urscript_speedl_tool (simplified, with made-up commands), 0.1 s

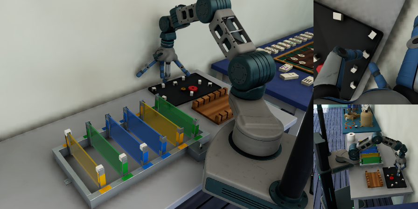R 48 633 1242, -6 100 -3, -23 2 97, 27, tips 0 -23 157, 124 0 138, 0 23 158, -124 0 138. Base. Camera 692, 1 54 84, 100 -2 0

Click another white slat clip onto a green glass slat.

speedl(in_tool([-0.004, 0.007, 0.006, 0.00, 0.00, 0.00]), a=5)
rq_move(213)
set_thumb([0.000, 0.000, 0.000])
set_index([0.000, 0.000, 0.000])
set_middle([0.000, 0.000, 0.000])
set_ring([0.000, 0.000, 0.000])
set_base([0.000, 0.000, 0.00])
